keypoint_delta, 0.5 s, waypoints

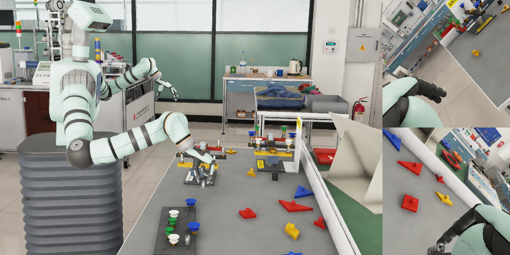R 45 448 1177, 1 100 -1, 95 -2 -31, 4, tips 13 25 104, 14 47 106, 6 37 53. L -130 343 2096, 0 100 0, -100 0 4, 81, tips 13 10 103, 18 -89 104, 3 -90 105. Base. Camera 1382, 0 23 97, 100 -1 0

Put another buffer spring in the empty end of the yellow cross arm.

R531464687508500501500500504t501512496i501489496m500500500 L500500500 B500500500
